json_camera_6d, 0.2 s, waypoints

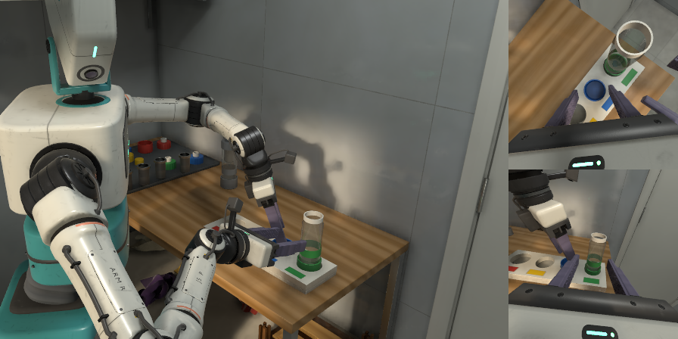R 75 159 1105, 65 4 76, 72 29 -63, 68. L 66 161 1237, 30 87 38, 3 39 -92, 74. Camera 1547, 4 -92 -38
{"right": {"position": [0.075, 0.159, 1.105], "rotation": [0.243, -0.957, -0.156, 0.724, 0.286, -0.627], "gripper": 0.068}, "left": {"position": [0.066, 0.161, 1.237], "rotation": [0.952, -0.292, -0.091, 0.031, 0.389, -0.921], "gripper": 0.074}}

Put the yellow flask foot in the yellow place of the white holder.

{"right": {"position": [0.075, 0.159, 1.105], "rotation": [0.252, -0.955, -0.157, 0.721, 0.294, -0.627], "gripper": 0.068}, "left": {"position": [0.018, 0.094, 1.263], "rotation": [0.961, -0.233, -0.151, -0.052, 0.383, -0.922], "gripper": 0.074}}
